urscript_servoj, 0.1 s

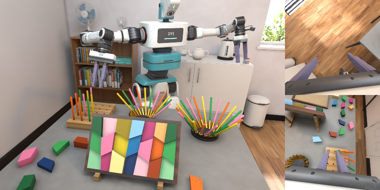R joints 118 96 -108 109 -111 89 -133, 402 -579 246, 26 -31 -91, -58 -81 11, 28. L joints 105 91 -85 118 -92 97 -133, 387 451 291, 24 9 -97, 34 -94 0, 128. Torso joints 377. Base. Camera 1362 -763 598, -84 38 -39, 41 91 1
servoj([2.0566, 1.6681, -1.8867, 1.9030, -1.9298, 1.5529, -2.3275]) # right
rq_move(199) # right
servoj([1.8363, 1.5813, -1.4873, 2.0680, -1.6005, 1.7011, -2.3214]) # left
rq_move(0) # left
set_torso([0.377])
set_base([0.000, 0.000, 0.0000])

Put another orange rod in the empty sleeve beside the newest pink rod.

servoj([2.1207, 1.7823, -1.9455, 1.8245, -1.9563, 1.4688, -2.4486]) # right
servoj([1.8361, 1.5805, -1.4875, 2.0689, -1.6017, 1.7014, -2.3200]) # left
set_base([0.000, 0.000, -0.0004])
